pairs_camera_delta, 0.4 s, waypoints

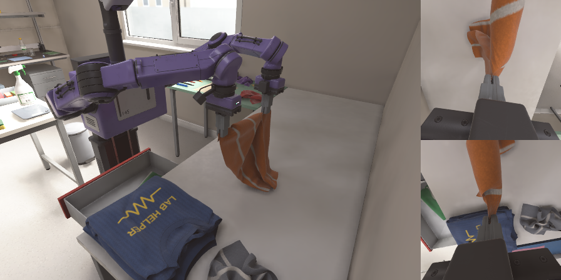R 37 -25 727, 0 86 51, 78 32 -54, 3. L 209 -114 881, -1 87 50, -72 -35 60, 2. Base. Camera 1416, 0 -86 -50

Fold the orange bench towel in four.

R: position x=+16 y=-24 z=-45 rotation rx=-0.2 ry=-3.1 rz=-1.5 grip=-2 | L: position x=-7 y=-38 z=-23 rotation rx=+0.4 ry=-7.0 rz=-4.3 grip=-2 | base forward=+0 left=+0 turn_left=+0.0
